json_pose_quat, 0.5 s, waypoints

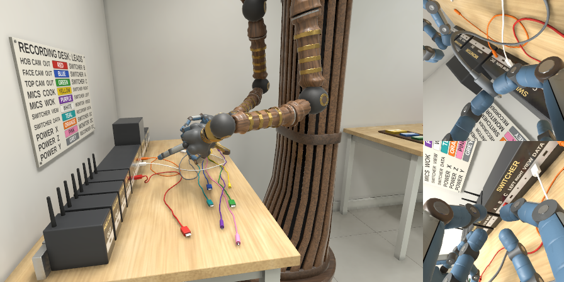R 489 -3 170, 92 35 -17, -28 30 -91, 31, tips 0 -26 179, 25 0 179, 0 25 179, -25 0 179. L 496 177 152, 38 -80 -46, -29 37 -88, 7, tips 0 13 162, 128 0 172, 0 -13 161, -116 0 177. Base. Camera 535 1170 436, -14 -96 -25, -99 15 -3
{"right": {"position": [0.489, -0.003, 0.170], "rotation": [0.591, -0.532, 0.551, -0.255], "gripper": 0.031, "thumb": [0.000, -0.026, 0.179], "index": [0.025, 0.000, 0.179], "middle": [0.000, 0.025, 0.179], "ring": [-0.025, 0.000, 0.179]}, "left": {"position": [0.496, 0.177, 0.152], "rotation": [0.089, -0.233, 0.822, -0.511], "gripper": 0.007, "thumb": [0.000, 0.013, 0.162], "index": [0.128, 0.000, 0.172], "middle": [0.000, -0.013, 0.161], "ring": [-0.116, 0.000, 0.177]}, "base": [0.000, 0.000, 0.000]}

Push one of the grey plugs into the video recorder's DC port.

{"right": {"position": [0.445, -0.002, 0.176], "rotation": [0.641, -0.472, 0.595, -0.105]}, "left": {"position": [0.502, 0.092, 0.163], "rotation": [0.028, -0.127, 0.758, -0.640], "gripper": 0.000, "thumb": [0.000, 0.008, 0.158], "index": [0.130, 0.000, 0.171], "middle": [0.000, -0.006, 0.156]}}
